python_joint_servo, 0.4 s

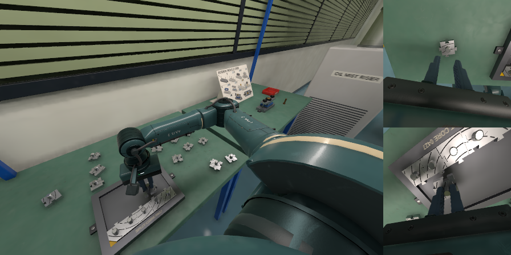R joints 79 34 -89 115 -101 89 -81, 381 -94 64, 1 0 -100, 30 95 0, 13. L joints 117 57 -125 118 -82 73 46, 395 253 110, 0 -1 -100, -17 -99 1, 28. Torso joints 403. Base. Camera 96 -56 496, 62 -52 -59, -64 -77 0
right.servo_j([1.384, 0.596, -1.552, 2.011, -1.755, 1.558, -1.419])
right.gripper.move(0.013)
left.servo_j([2.042, 1.001, -2.174, 2.068, -1.435, 1.280, 0.804])
left.gripper.move(0.028)
torso.move(0.403)
base.move(0.000, 0.000, 0.000)

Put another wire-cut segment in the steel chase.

right.servo_j([1.381, 0.606, -1.565, 2.039, -1.764, 1.549, -1.539])
right.gripper.move(0.000)
left.gripper.move(0.029)
